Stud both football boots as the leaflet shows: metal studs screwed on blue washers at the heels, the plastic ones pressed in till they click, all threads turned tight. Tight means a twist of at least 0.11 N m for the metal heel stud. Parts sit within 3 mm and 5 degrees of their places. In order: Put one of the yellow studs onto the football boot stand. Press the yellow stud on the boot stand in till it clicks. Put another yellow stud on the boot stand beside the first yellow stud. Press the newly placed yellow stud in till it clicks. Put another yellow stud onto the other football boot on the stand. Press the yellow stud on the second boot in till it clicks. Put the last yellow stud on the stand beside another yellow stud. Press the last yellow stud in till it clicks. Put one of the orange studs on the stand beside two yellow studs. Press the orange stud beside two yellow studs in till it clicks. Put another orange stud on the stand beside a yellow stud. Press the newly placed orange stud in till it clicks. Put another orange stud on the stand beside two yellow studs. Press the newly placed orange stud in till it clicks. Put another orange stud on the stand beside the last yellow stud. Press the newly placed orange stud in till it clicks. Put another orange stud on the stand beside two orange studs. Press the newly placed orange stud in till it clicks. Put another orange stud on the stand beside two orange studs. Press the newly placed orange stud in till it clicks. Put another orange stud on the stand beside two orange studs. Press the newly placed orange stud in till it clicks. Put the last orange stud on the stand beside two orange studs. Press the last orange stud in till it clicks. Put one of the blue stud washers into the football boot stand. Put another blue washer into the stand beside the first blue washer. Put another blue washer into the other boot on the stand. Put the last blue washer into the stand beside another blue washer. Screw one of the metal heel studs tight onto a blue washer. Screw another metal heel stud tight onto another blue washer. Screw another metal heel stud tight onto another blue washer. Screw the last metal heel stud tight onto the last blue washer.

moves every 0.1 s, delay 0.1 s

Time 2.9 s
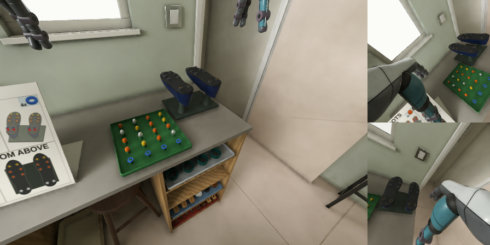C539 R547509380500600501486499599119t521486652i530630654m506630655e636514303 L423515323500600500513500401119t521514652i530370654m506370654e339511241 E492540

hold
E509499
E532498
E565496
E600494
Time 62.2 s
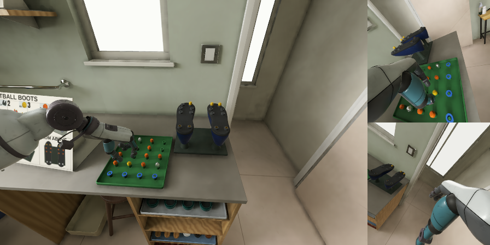C536 R612510303500600501504499600119t521486652i530630654m506630655e671537224 L442611347502600501410502457015t522466654i523418655m509446592e337561259 E503536

hold
hold
hold
hold
L502507499t500498500i500502500
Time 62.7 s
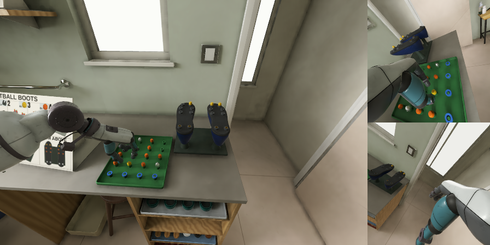C536 R612510303500600501504499600119t521486652i530630654m506630655e671537224 L442612347502600501410502457015t522466654i523418655m509446592e337561259 E503536

L503513499
L503515499
L501512500
L500509500
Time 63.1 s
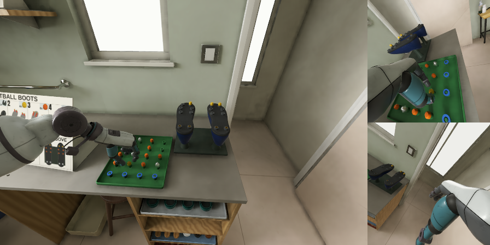C536 R612510303500600501504499600119t521486652i530630654m506630655e671537224 L443617347502600501410502457012t522465654i523420655m509446592e337563259 E503536

L499506500
hold
L500501500
hold
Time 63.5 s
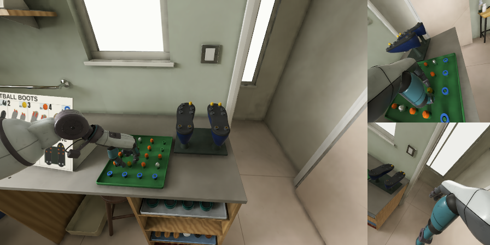C536 R612510303500600501504499600119t521486652i530630654m506630655e671537224 L443619347502600501410502457012t522464654i523420655m509446592e337563259 E503536

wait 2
Lt500496500i501504500
Lt500494500i501506500
Lt500494500
Lt499494500i500506500
Lt499499500i500505500
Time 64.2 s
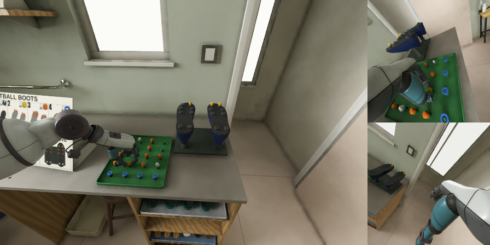C536 R612510303500600501504499600119t521486652i530630654m506630655e671537224 L443619347502600501410502457005t522460654i524425655m509446592e337564259 E503536

Lt500496499i500504499
Lt502489496i502509496m500500497
Lt502483494i502514494m500501496
Lt502483494i502515494m500500496
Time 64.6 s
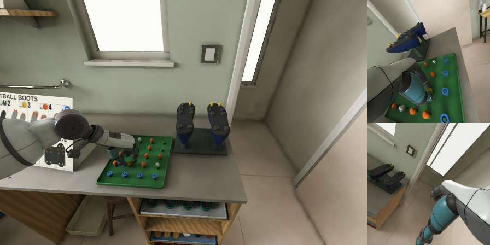C536 R612510303500600501504499600119t521486652i530630654m506630655e671537224 L443619347502600501410502457003t521459654i524427655m509446592e337564259 E503536

Lt502484495m500500496
Li503515495m500500496
Lm500500496
Lm500500496
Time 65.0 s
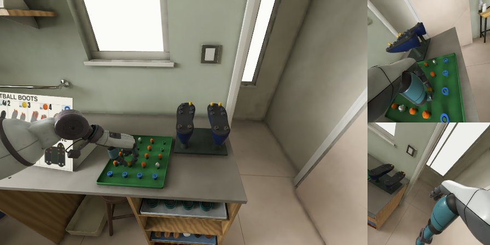C536 R612510303500600501504499600119t521486652i530630654m506630655e671537224 L443619347502600501410502457000t521457653i524427654m509446586e337564259 E503536

hold
L500498500t504484495m500500496
L500494500
L500489501
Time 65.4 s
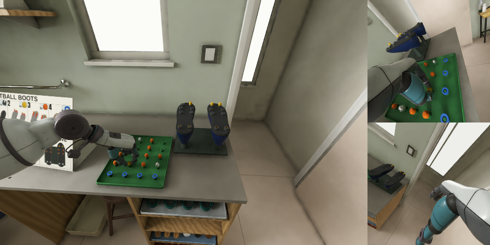C536 R612510303500600501504499600119t521486652i530630654m506630655e671537224 L443619347502600501410502457000t520457653i525427655m509446582e337563259 E503536

L501483501m500499498
L505475506
L511467514
L518463523e514498531
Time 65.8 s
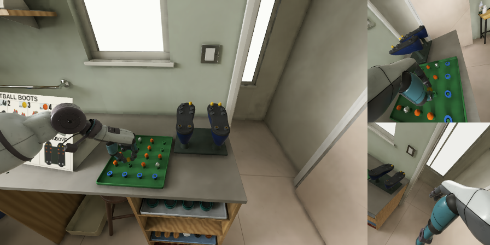C536 R612510303500600501504499600119t521486652i530630654m506630655e671537224 L444612348502600501410502457001t521457653i525427655m509445579e338562260 E503536

L526463530
L529464535
L530465536
L530464537
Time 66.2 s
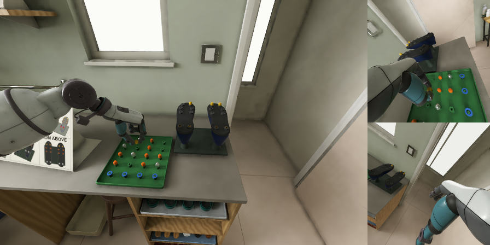C536 R612510303500600501504499600119t521486652i530630654m506630655e671537224 L452599358502600501410502457001t521457653i525427655m509445578e346563276 E503536

L530464536
L531465536
L531467537e536488541
L533473539e538487539
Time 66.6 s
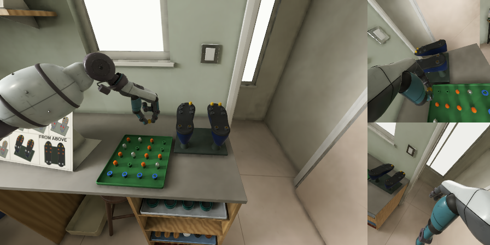C536 R612510303500600501504499600119t521486652i530630654m506630655e671537224 L464584373502600500410502457001t521457653i525427655m509445578e360562295 E503536

L534481542t505484495e540488537
L536490544
L536498545
L537502545501500500500
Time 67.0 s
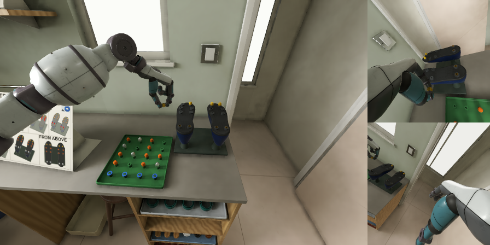C536 R612510303500600501504499600119t521486652i530630654m506630655e671537224 L480573392502600500410501457001t522457653i525427655m509445578e377557311 E503536

L536503544
L532507539
L526512531e533498515
L516516521e520501508
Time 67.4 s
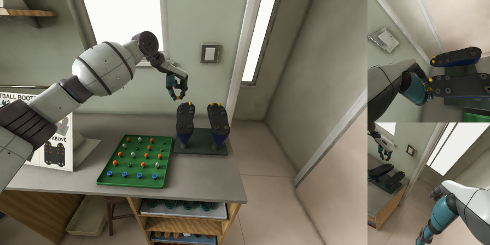C536 R612510303500600501504499600119t521486652i530630654m506630655e671537224 L493573408502600499410501457001t522457653i525427655m509445578e397555323 E503536

L507518511
L501518504
L499514500
L499507500
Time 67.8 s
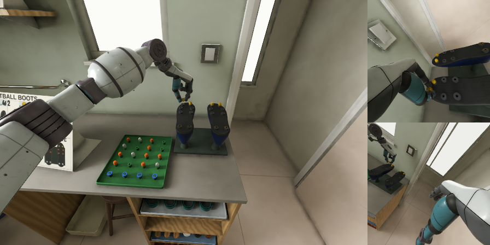C536 R612510303500600501504499600119t521486652i530630654m506630655e671537224 L499581416501600500410501457001t522457653i525427655m509445578e403557325 E503536

L500503500
hold
hold
hold
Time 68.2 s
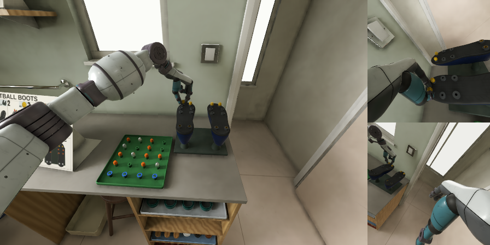C536 R612510303500600501504499600119t521486652i530630654m506630655e671537224 L499583416502600501410502457001t522457653i525427655m509445578e403558325 E503536

hold
L499501500
L499502500
L499503500
L499504500
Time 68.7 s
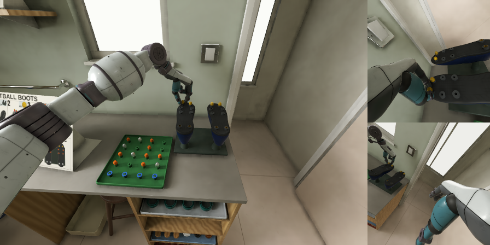C536 R612510303500600501504499600119t521486652i530630654m506630655e671537224 L499583416502600501410502457001t522457653i525427655m509445578e403558324 E503536

L500504500
L500504500
hold
hold
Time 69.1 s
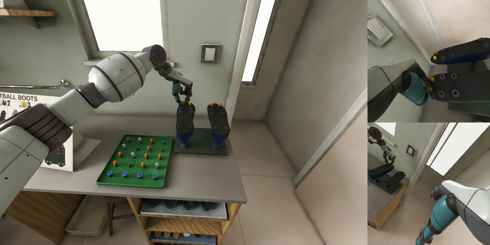C536 R612510303500600501504499600119t521486652i530630654m506630655e671537224 L499585416502600501410502457001t522457653i525427655m509445578e402559324 E503536

Lt503488497i501512497
Lt501496499i500504499
Lt500501500i500500499
Li500499500
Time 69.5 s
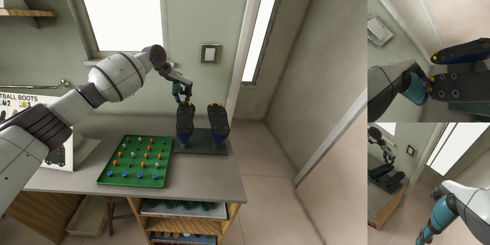C536 R612510303500600501504499600119t521486652i530630654m506630655e671537224 L499584416502600501410502457002t522458653i525426655m509445578e402559324 E503536

Lt500501500
Li500499500
Lt500503500i500498500
Lt500504499i500496499
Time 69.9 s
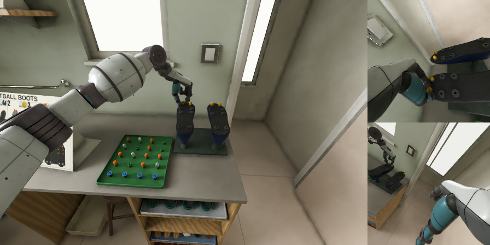C536 R612510303500600501504499600119t521486652i530630654m506630655e671537224 L499585416502600501410502457005t522459653i524424655m509445578e402559324 E503536

Lt500503500
Lt500502500m500501506
Li499499501m500502509
Lt500501500m500502509
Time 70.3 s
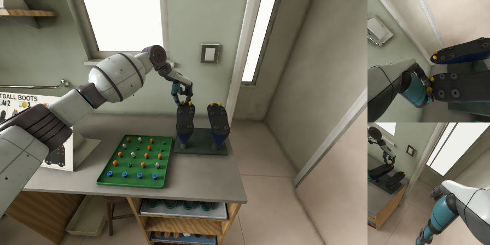C536 R612510303500600501504499600119t521486652i530630654m506630655e671537224 L499585416502600501410502457010t522463653i524421654m509446582e402559324 E503536

L500498500m500500508
L500495500m500498505
L500491500m500500503
L501489501m499500502
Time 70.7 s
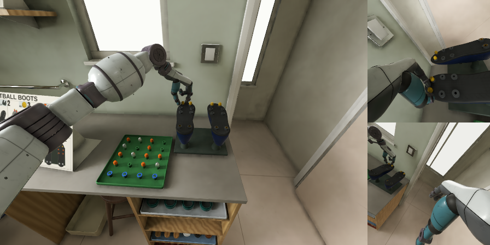C536 R612510303500600501504499600119t521486652i530630654m506630655e671537224 L499583416502600501410502457011t522463653i524420655m509446591e402559324 E503536

L502489501
L502493501m500499501
L501497500
hold
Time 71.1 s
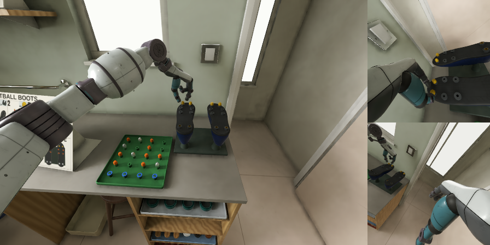C536 R612510303500600501504499600119t521486652i530630654m506630655e671537224 L499580416502600501410502457010t522463653i524420655m508446593e403557325 E503536

hold
Lt500500501i500503500
Lt499496501i500506500
Lt500495500
Lt500494500i501506500
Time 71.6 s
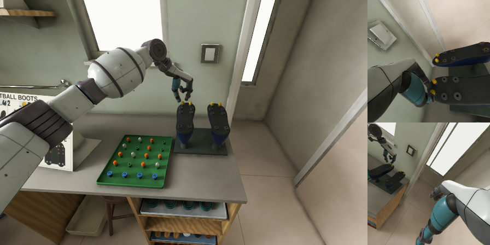C536 R612510303500600501504499600119t521486652i530630654m506630655e671537224 L499580416502600501410502457007t521462654i524424655m509445593e403557325 E503536

Lt500494500i501506500
Lt500495500i501506500
Lt500494500i501506500
Lt500494500i501505500
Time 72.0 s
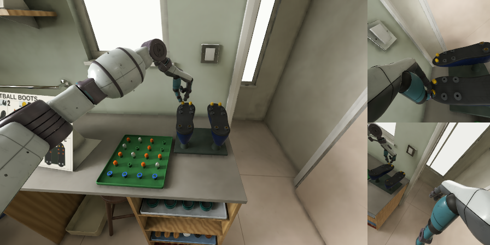C536 R612510303500600501504499600119t521486652i530630654m506630655e671537224 L499580416502600501410502457000t521456654i525430655m509445593e403557325 E503536

Lt500494500
L500503500t500496498i500506498m500500499
L500506500t500497499i500502499m500500498
L500509500m500500499
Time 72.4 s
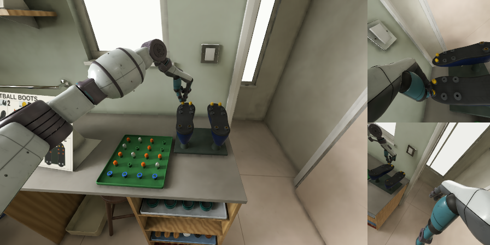C536 R612510303500600501504499600119t521486652i530630654m506630655e671537224 L499580416502600501410502457000t521452654i525436655m509445593e403557325 E503536

L499511500t500494499i500502500
L499513500t500495499i500501500
L499515501t501492498i501505499
Lt503479492i504521492m500500496
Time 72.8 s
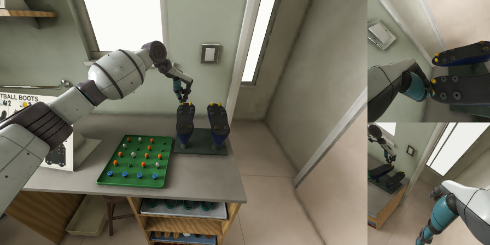C535 R612510303500600501504499600119t521486652i530630654m506630655e671537225 L499581416502600502410502457000t520451654i525434655m509445592e403558325 E503536

L500514501t503480493i504519493
Lt503478492i502522491m500500496
Lt501489497i496509497m500500496
L500513501t502491497i498508497
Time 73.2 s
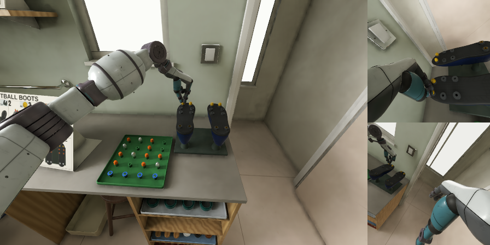C535 R612510303500600501504499600119t521486652i530630654m506630655e671537225 L499581416502600501410502457000t519449653i527437655m509445587e403558325 E503536

L499506503t503497499i499501499m500501500e499498500
L499499504t504508500i498486502m500501505e500494501
L499492502t503516500i498485500m500500507e500493501
L498486498t502516500i498483500m500499506e498493500
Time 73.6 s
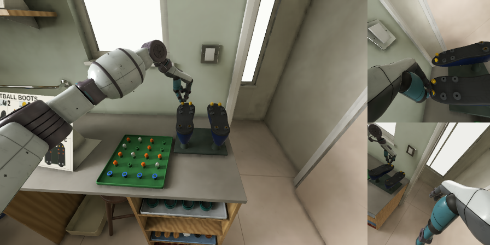C536 R612510303500600501504499600119t521486652i530630654m506630655e671537224 L499580416501600501410502457000t521453653i524429656m509446589e403557325 E503536

L495482487i499491499e488493496
L489485475t500504500
L483491463
L480497455
